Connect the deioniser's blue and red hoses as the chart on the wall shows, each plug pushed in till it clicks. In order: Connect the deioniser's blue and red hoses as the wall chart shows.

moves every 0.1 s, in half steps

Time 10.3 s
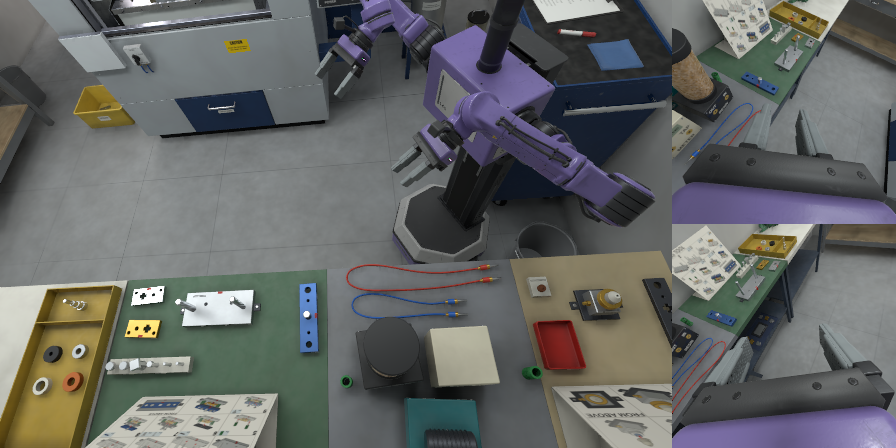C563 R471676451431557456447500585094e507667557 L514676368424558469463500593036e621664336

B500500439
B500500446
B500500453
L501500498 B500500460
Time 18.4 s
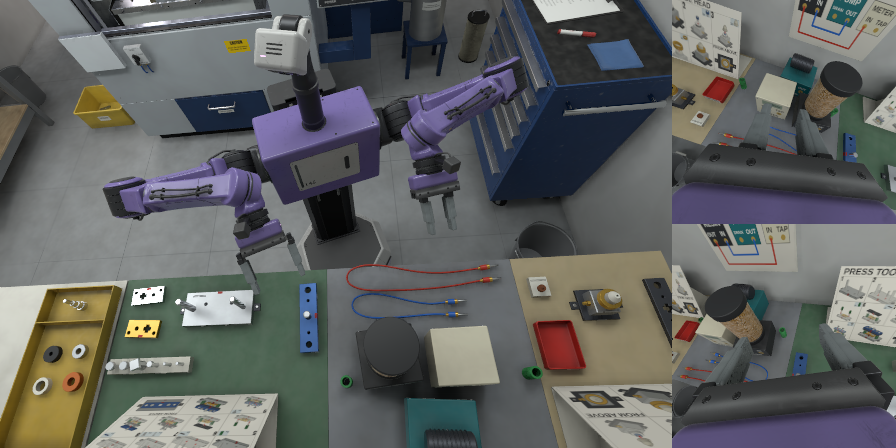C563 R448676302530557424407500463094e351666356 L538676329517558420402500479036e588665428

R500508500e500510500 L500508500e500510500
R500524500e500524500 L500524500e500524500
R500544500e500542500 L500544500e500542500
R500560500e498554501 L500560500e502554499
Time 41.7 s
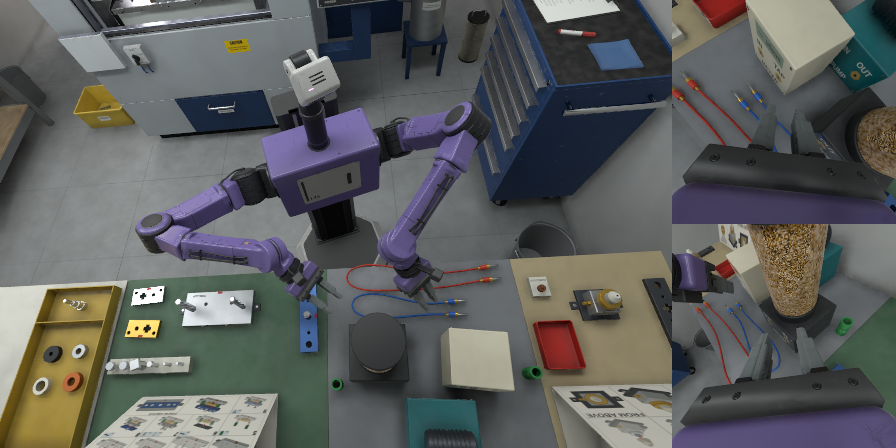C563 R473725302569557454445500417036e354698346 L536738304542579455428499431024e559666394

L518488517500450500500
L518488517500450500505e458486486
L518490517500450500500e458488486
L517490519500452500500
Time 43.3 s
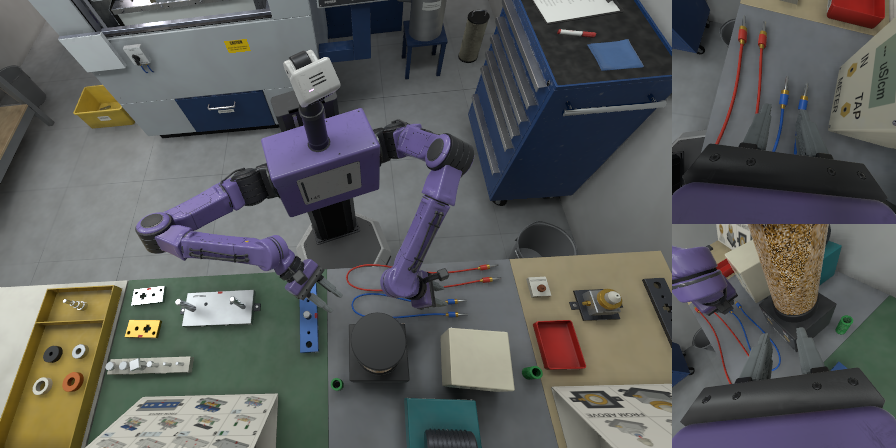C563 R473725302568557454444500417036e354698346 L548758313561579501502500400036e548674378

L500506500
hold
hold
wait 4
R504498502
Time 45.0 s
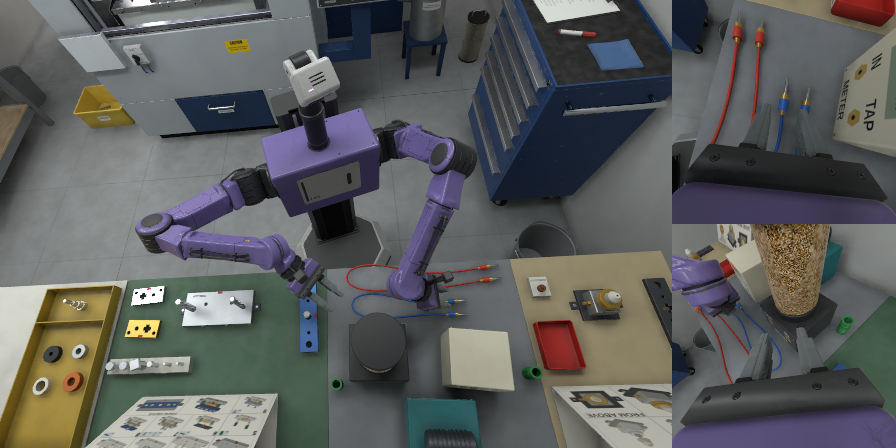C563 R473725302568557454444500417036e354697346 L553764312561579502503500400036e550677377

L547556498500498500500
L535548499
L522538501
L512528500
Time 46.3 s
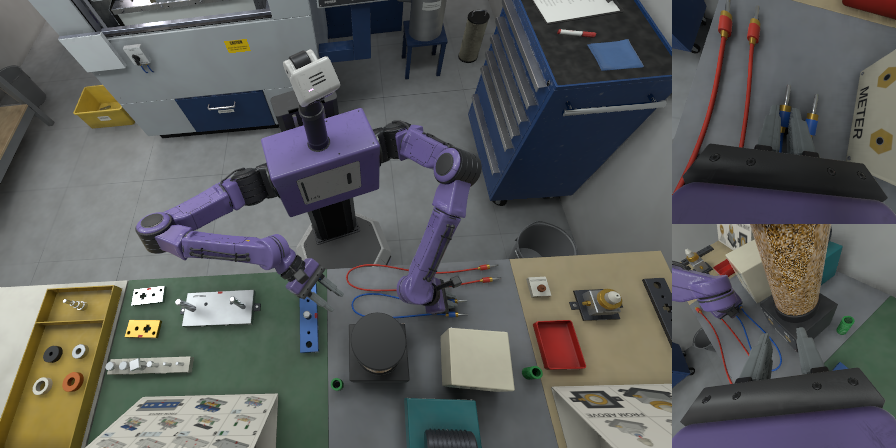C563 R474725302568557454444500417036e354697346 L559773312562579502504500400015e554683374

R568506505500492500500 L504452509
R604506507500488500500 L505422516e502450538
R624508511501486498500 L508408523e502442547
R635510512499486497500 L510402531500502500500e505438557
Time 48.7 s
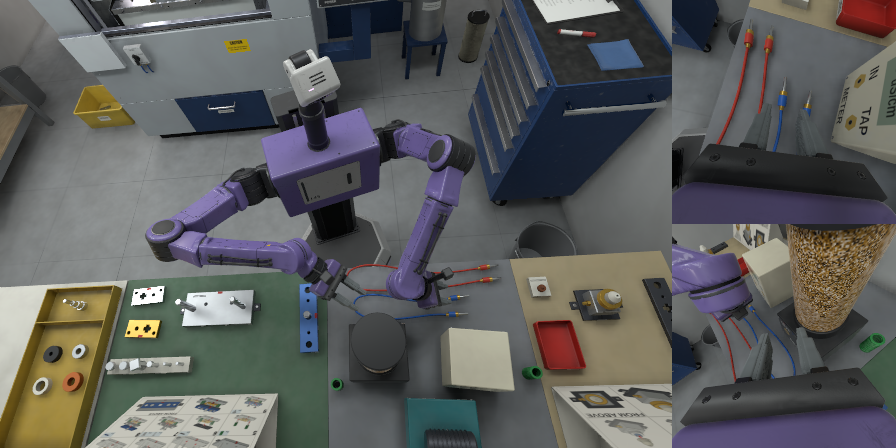C563 R489726303572557461452501412036e367692338 L552759314561579506509500400036e549675378

hold
R498500499
hold
hold
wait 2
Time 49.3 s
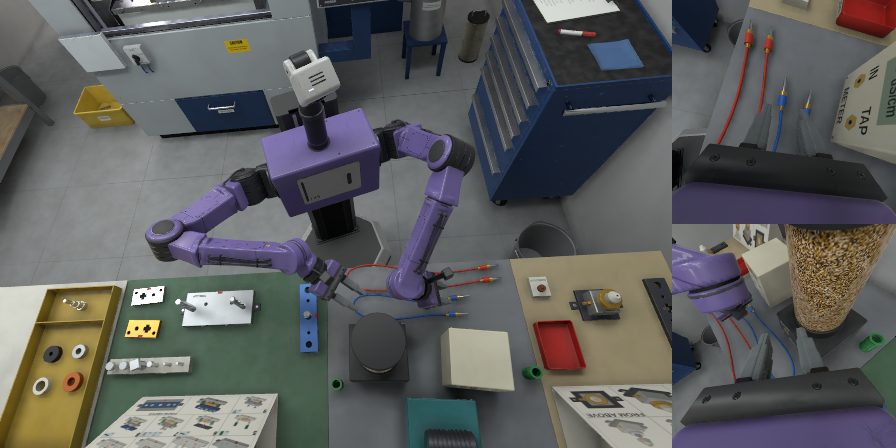C563 R489727303572557461452500412036e366692338 L552759314561579506509500400036e549675378

L515516501498498499500
L529534502
L543554505500496500500
L545558504499496502500
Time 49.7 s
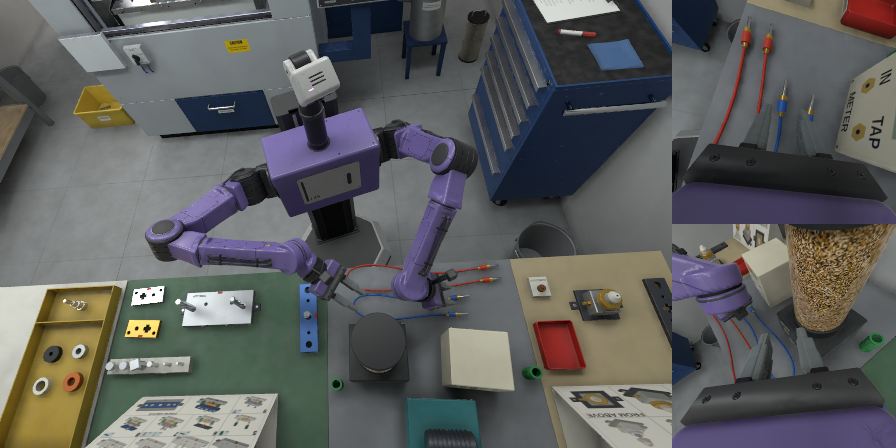C563 R489726303572557461452501412036e366692338 L556764315562579506510500401036e551677377

L541554504
L532546504
L520536502
L511526501
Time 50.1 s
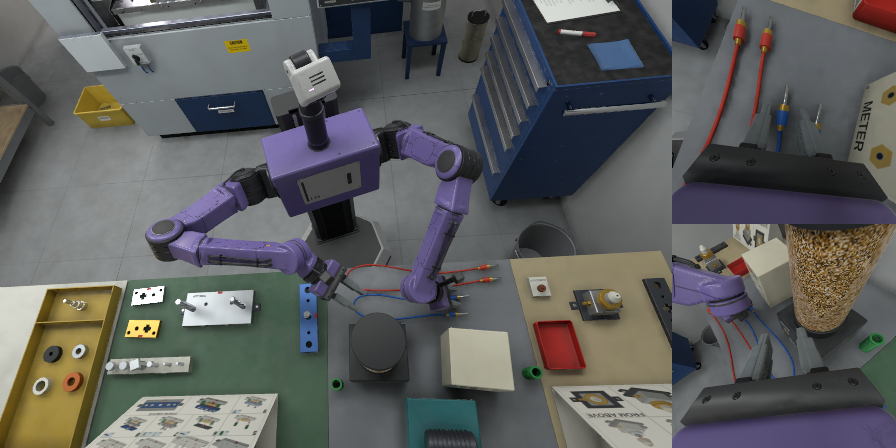C563 R489726303572557461452500412036e366692338 L562772315561579507511500401036e555681376

L504516500
L502508501
hold
L500502500500500500464
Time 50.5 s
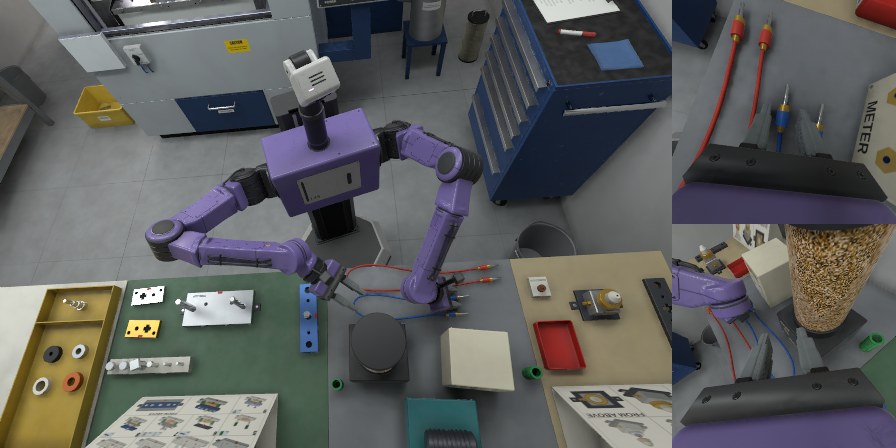C563 R489726303572557461452501412036e366692338 L562773315561579507511500401035e555682375

hold
L501502498
hold
L502498501
L503478504
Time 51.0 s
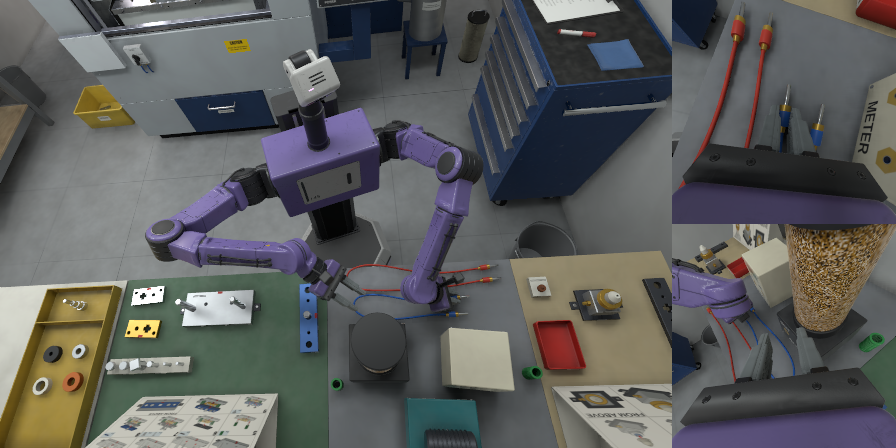C563 R489727303572557461452501412036e366692338 L562773315561579507511500401015e555682375

R504500500 L504452509
R529500502500496500500 L504424514
R559502505498494499500 L505408521
R594506508498490499500 L505404528500502500500
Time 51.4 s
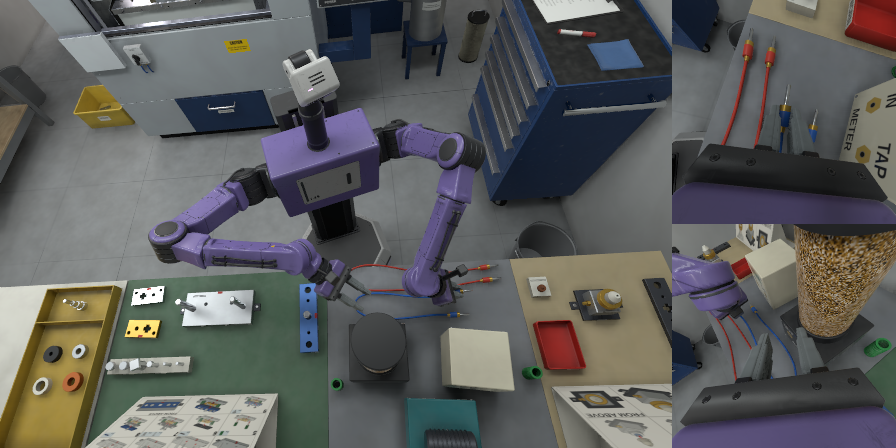C563 R494727303573557462454500411036e370691336 L562761318561579506511499401015e556676380

R616508509498488499500 L509406537501506498500
R628510509500486500500 L511410550501512498500e511438579
R631510511498486499500 L513412564501518498500e517440594
R631512511498486499500 L514414578500522500500e525444612
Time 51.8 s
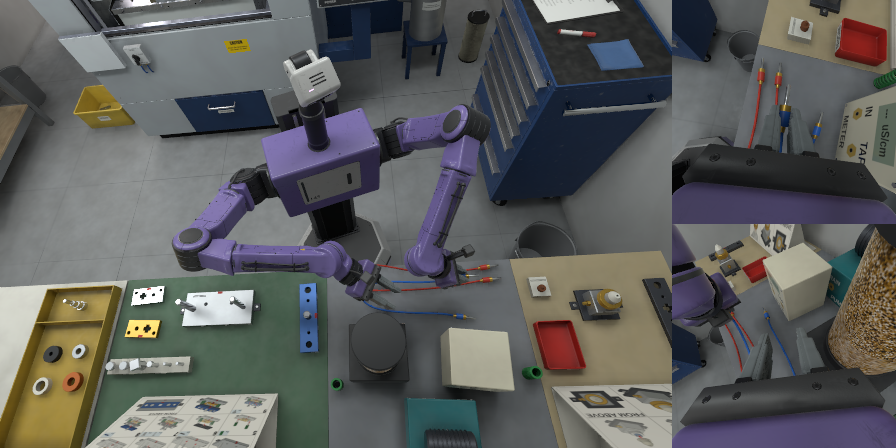C563 R515729304575557468461500408036e388688330 L564746326562579501503499400015e558666393

R628518511499486497500 L515420586502524501500
R626530508499486497500 L514430578502522501500
R620544506499486497500 L513446564503520499500
R601564503 L507466541
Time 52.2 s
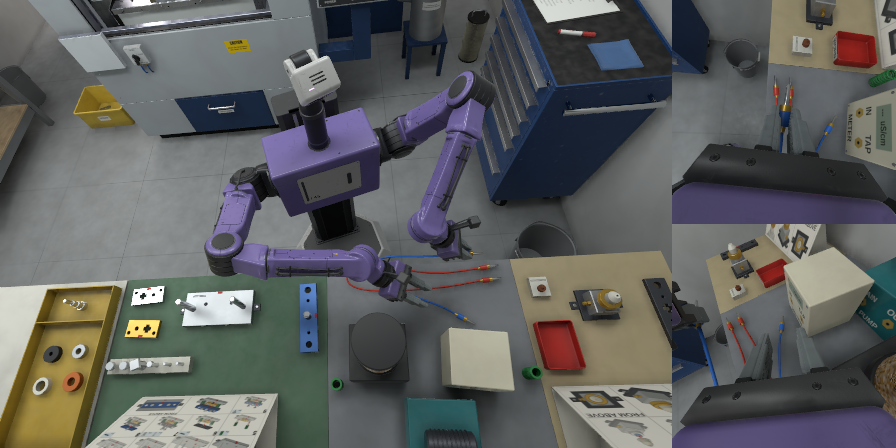C563 R536734306578557474468500405036e408691326 L566735339561579493490499400015e563660412

R580578500498492499500 L503484520
R552592497
R533598493
R520596493
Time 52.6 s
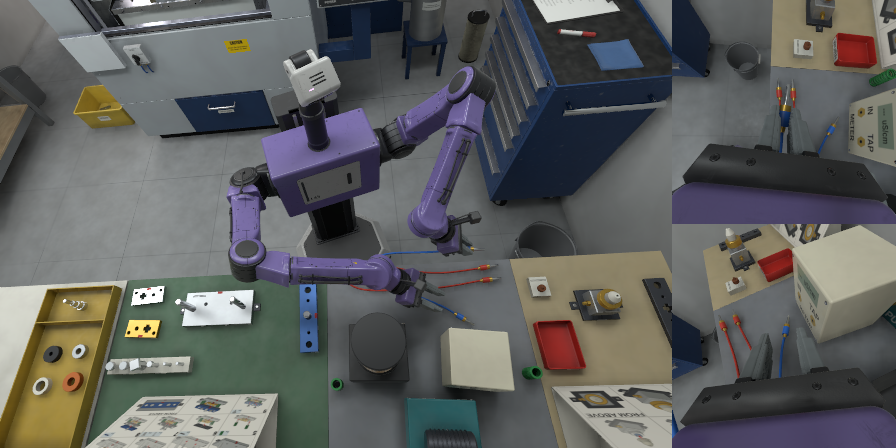C563 R545749306579557475471500404036e419699325 L567734340561579493489500401015e563659416

R514584496
R508554498
R503528499
hold
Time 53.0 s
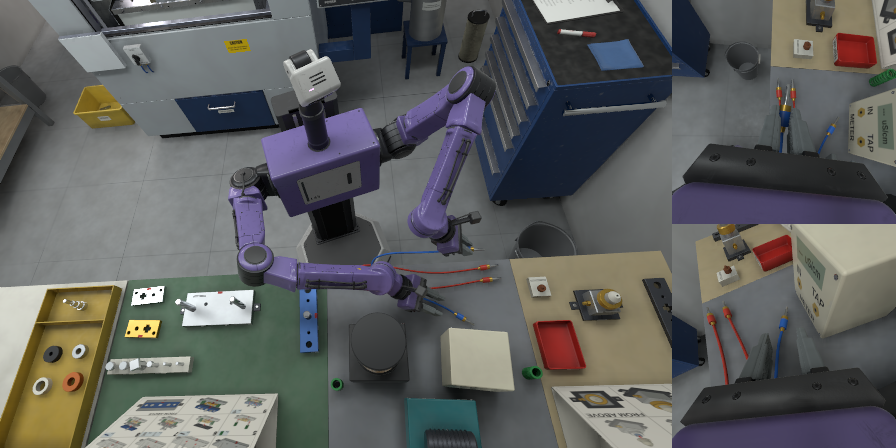C563 R547758305579556475471500404036e422705324 L567734340561579493489500401015e563659416

hold
hold
R518512496502506501500
R539524492502512501500
R557534488503518504500
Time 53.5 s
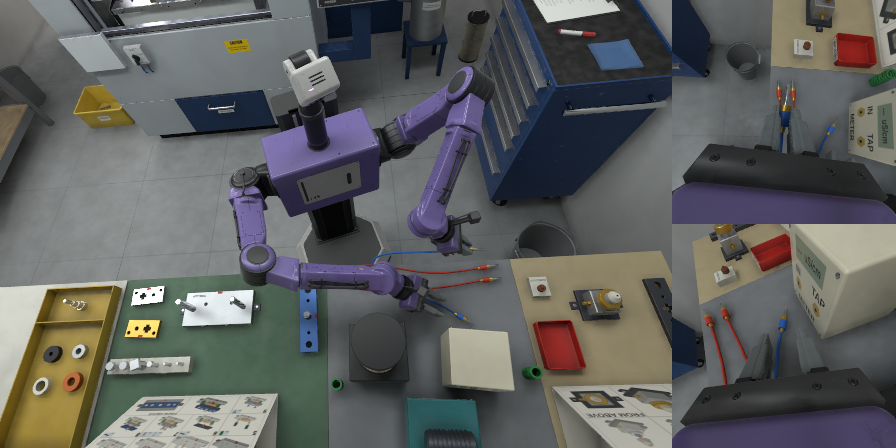C563 R549759305578557474468500405036e425707324 L566733340562578493489500401015e563659415

R563538485503522504500
R563540485503522504500
R558542486503520504500
R548540488501514503500
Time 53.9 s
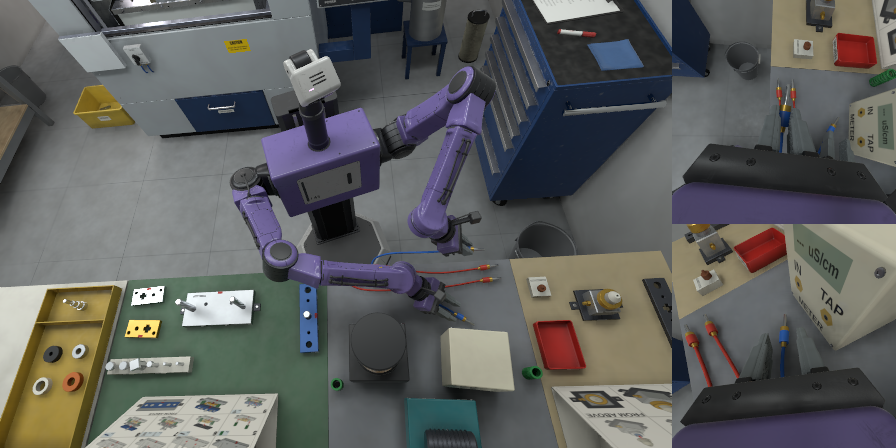C563 R559766302573559466457501410036e438712329 L567734340562579493489500401015e563659415

R534538489
R521532491
R510526494
R504516497
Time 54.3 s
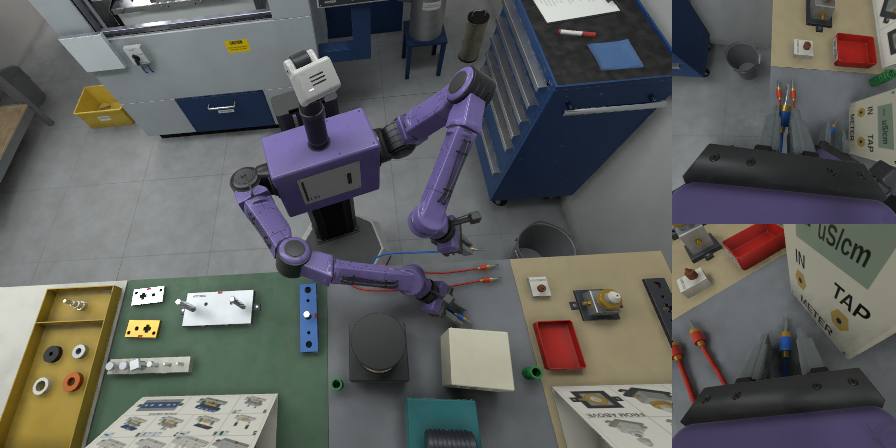C563 R564772301572560464454500411036e445717332 L567734340561579493489500401015e563659415

R500508500500502500500
hold
R500500500500502500464
hold
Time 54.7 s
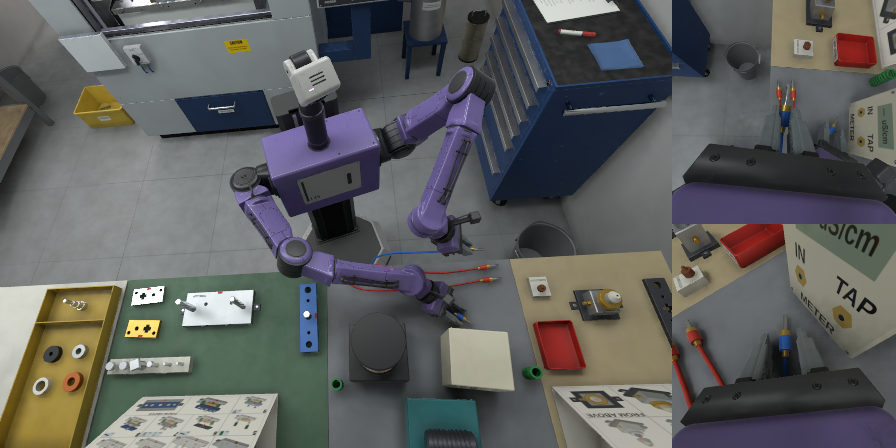C563 R564773301571560463454500411024e445717332 L567734340561579493489500401015e563659415

hold
hold
R500494500 L500498500499502502500
R498474499 L497490496499512502500e516508513
R496444500498502499500 L498478492499524502500e530518524
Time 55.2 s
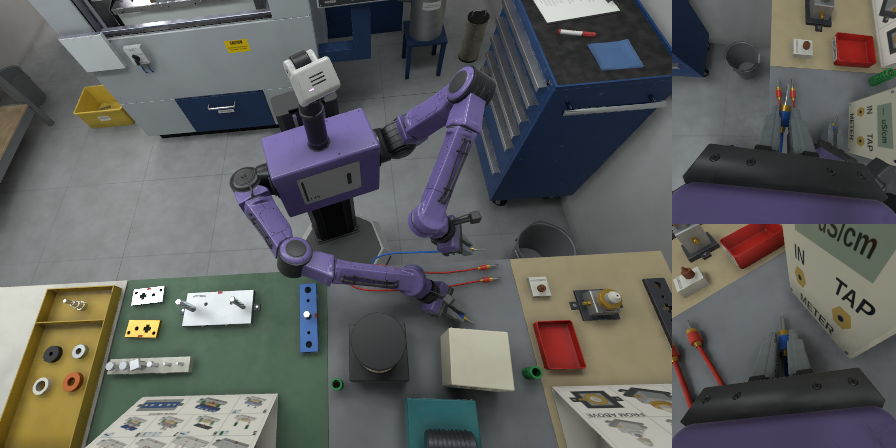C563 R564772301571560463453500412015e445717332 L567733340561579492488500401015e564660416

R483410498498508499500 L496468486497536501500e548530533
R470388500497514496500 L495460484497544501500e558540536
R455376498497522496500 L494456483497548501500e562550536
R444378499497528496500 L490456481497548501500e561556534
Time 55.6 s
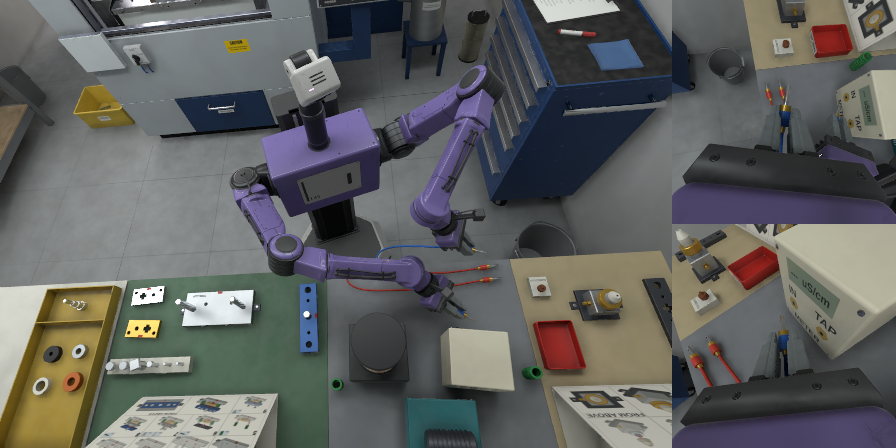C563 R560756300570558457448500415015e440706331 L566727337557579478465498406015e572665422

R426388502499534497500 L486462476497548501500e557560525
R410402510499540497500 L480468473499548502500e551560512
R395424517501544498500 L474474468499550502500e546558500
R383444522500548500500 L467480464501550503500e539552492
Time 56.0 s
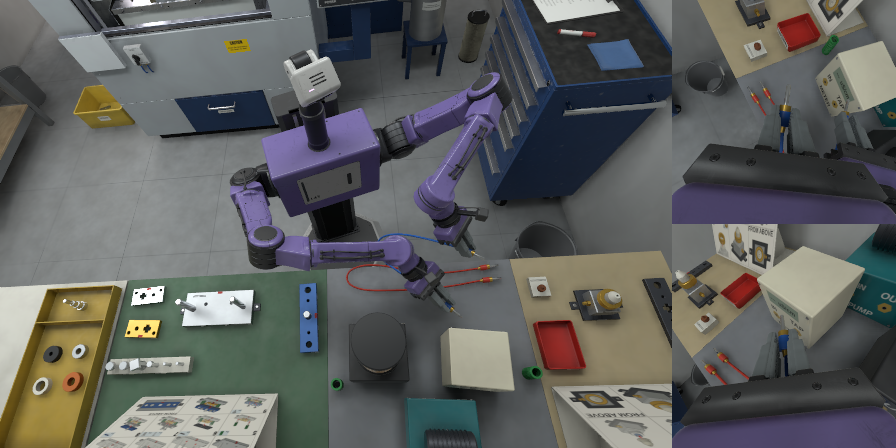C563 R547738301560556443431501428015e431691331 L563722333548579462440498420015e581675425

R376460526502550501500 L461486458500550504500e526538487
R375472527501550503500 L454492454502548505500e513524480
R374476529504550502500 L447498450502548505500
R372478530504550502500 L440504447504548505500
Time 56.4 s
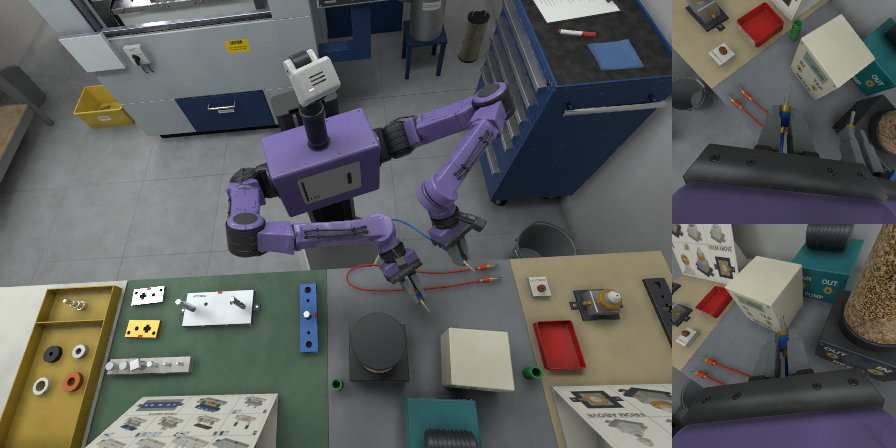C563 R526732306543556429414501449015e422679334 L556720326534581451420497439015e584680422

R372478530504550502500 L435510444503550506500
R371480532503550504500 L430514441503550506500
R371480532503550504500 L428516440503550506500
R373480533503550504500 L427516437503550506500e483496447
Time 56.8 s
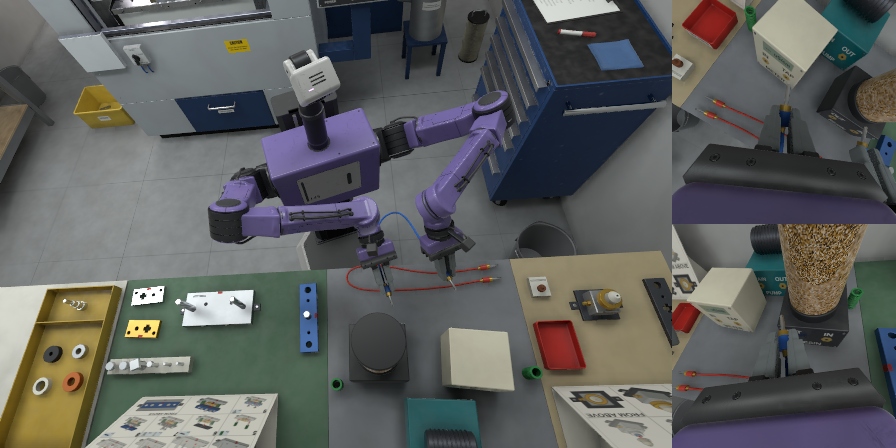C563 R505729311522558421403501474015e415670340 L545722316517583446407495464015e583680415

R381480530504546502500 L425518438506550506500
R396482527502540501500 L425518438506548506500
R429490520502528501500 L430518445504544505500
L442516452503538506500
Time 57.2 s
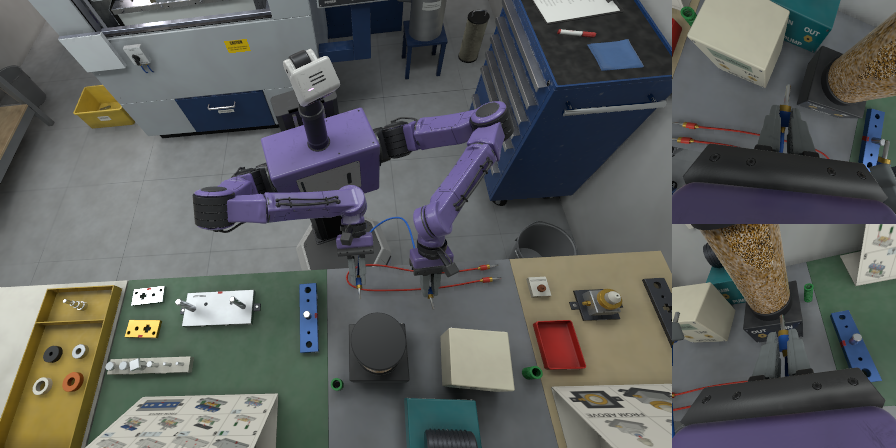C563 R487725315503558419400501497015e408664345 L533724306500585447401494491015e580680405

R489500503 L462510470502526505500
L481506485
L493502496
hold
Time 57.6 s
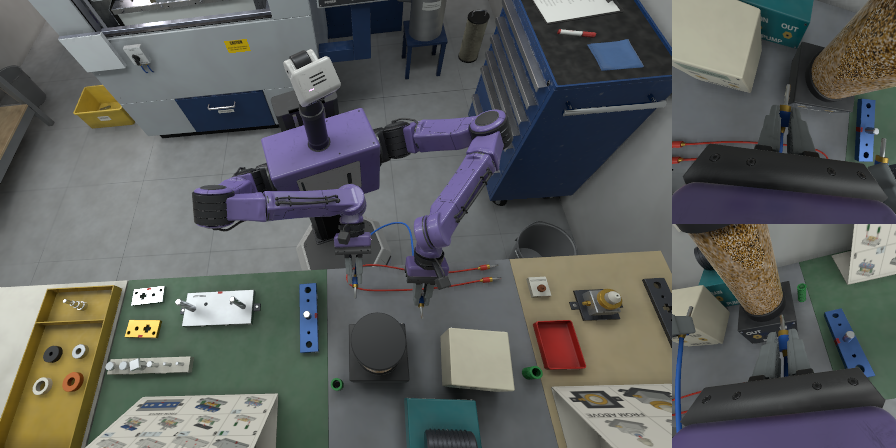C563 R486725316500559419400501500015e408664345 L528726302492585448400492502015e579681401

hold
hold
hold
hold
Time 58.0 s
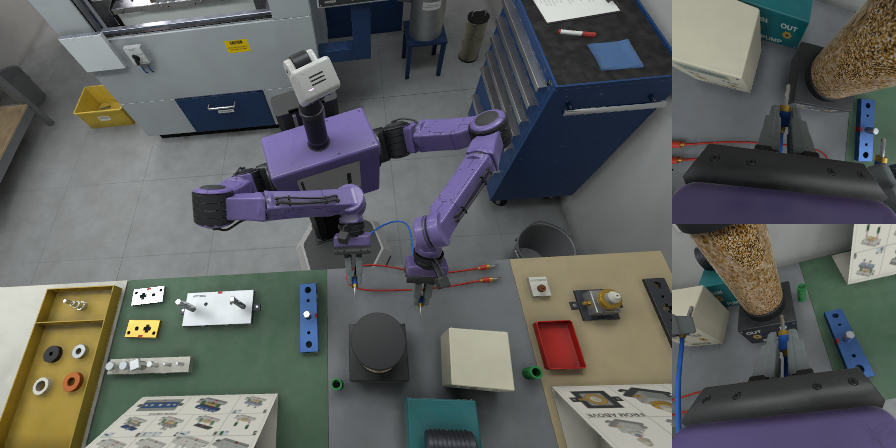C563 R486725316500559419400501500015e408664345 L528726302492585448400492502015e579681400

B503500500
B513500500
B524500500
B527500500
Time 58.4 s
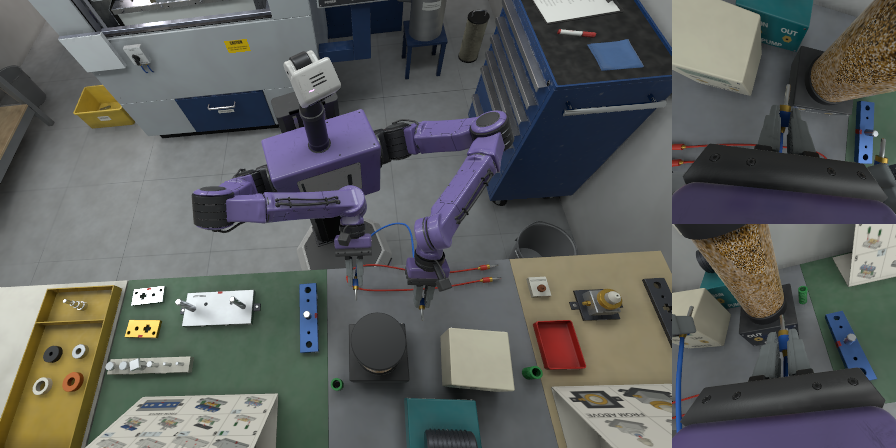C563 R487725313501558419400501500015e410664341 L529725299492585448400492502015e580681396

R503504490502500501500 B517500500
R500500500
hold
hold
